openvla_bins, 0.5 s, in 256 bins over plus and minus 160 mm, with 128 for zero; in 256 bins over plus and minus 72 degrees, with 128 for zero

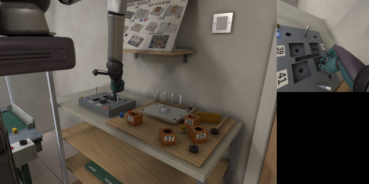R -134 31 1026, 1 94 33, -6 -33 94, 2, tips 15 34 124, 16 58 126, 7 45 63, -10 43 56, -22 42 50. Base. Camera 380, -1 -96 -29

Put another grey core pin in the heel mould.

128 132 130 128 128 128 0 128 128 128 128 128 128 128 128 128 128 128 128 128 128 128 128 128 128
